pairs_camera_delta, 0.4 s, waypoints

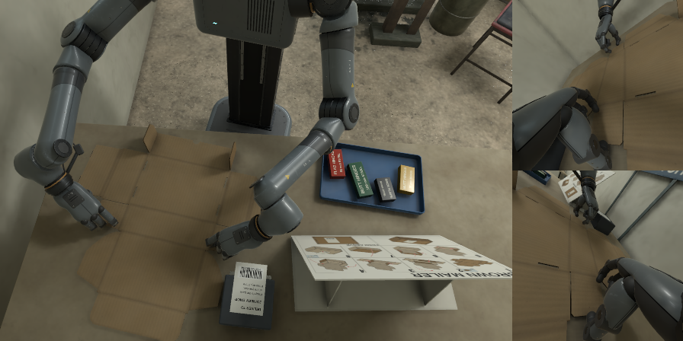R -416 126 928, 4 50 86, 72 58 -38, 36, tips 17 10 112, 27 81 113, 6 44 75, -13 41 66. L -71 199 913, -16 46 87, 93 -23 29, 34, tips 17 -11 112, 27 -81 113, 6 -44 75, -13 -40 67. Base. Camera 921, 5 -43 -90

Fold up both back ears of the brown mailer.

R: position x=+12 y=-10 z=-25 rotation rx=-0.1 ry=+0.3 rz=-0.1 grip=-14 thumb thumb_x=+3 thumb_y=+4 thumb_z=-2 index index_x=+1 index_y=+0 index_z=+0 middle middle_x=+0 middle_y=+0 middle_z=-1 ring ring_x=+0 ring_y=+0 ring_z=+0 | L: position x=-10 y=-14 z=-25 rotation rx=-0.2 ry=-0.4 rz=+0.2 grip=-14 thumb thumb_x=+3 thumb_y=-4 thumb_z=-1 index index_x=+0 index_y=+0 index_z=+0 middle middle_x=+0 middle_y=+0 middle_z=+0 ring ring_x=+0 ring_y=+0 ring_z=+0 | base forward=+0 left=+0 turn_left=+0.0
